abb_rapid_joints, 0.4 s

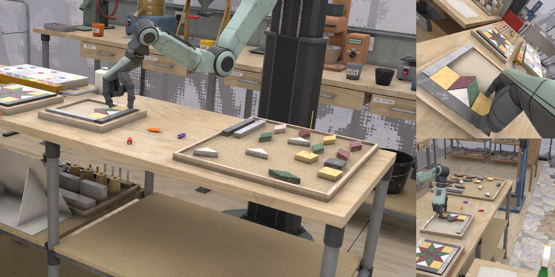R joints 8 30 86 -23 -102 55, 677 -146 48, -7 19 -98, 32 -93 -20, 35, tips 20 19 149, 19 93 150, 8 53 89, -13 48 79. Torso joints 664. Base. Camera 1836 1290 535, -71 -63 -31, -68 73 8
MoveAbsJ [8.5,30.0,85.6,-22.7,-102.3,55.1], vmax, fine, tool0;
g_MoveTo 34.6;
Set_thumb [19.7,19.2,148.7];
Set_index [19.3,93.4,150.2];
Set_middle [8.2,52.5,88.8];
Set_ring [-13.5,48.4,79.4];
Set_torso [664.2];
Set_base [0.0,0.0,0.0];

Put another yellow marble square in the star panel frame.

MoveAbsJ [8.6,30.7,86.7,-22.8,-103.9,54.2], vmax, fine, tool0;
g_MoveTo 33.8;
Set_thumb [19.7,19.5,148.7];
Set_index [19.3,91.4,149.2];
Set_middle [8.2,52.5,88.9];
Set_ring [-13.4,48.5,78.9];
